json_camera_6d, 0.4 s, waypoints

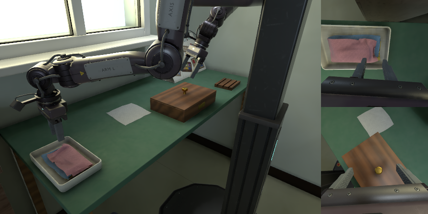R 124 -167 994, -44 86 27, -32 -43 85, 110. L -347 91 707, -4 88 48, -72 -36 60, 40. Base. Camera 482, 0 -89 -45
{"right": {"position": [0.124, -0.167, 0.994], "rotation": [-0.839, -0.287, -0.462, -0.319, -0.427, 0.846], "gripper": 0.110}, "left": {"position": [-0.347, 0.091, 0.707], "rotation": [-0.696, 0.322, -0.642, -0.717, -0.356, 0.599], "gripper": 0.040}, "base": [0.000, 0.000, 0.000]}

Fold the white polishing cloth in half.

{"right": {"position": [0.124, -0.167, 0.994], "rotation": [-0.839, -0.286, -0.462, -0.319, -0.428, 0.846], "gripper": 0.110}, "left": {"position": [-0.337, 0.075, 0.707], "rotation": [-0.769, 0.290, -0.570, -0.639, -0.372, 0.673], "gripper": 0.040}, "base": [0.000, 0.000, 0.000]}
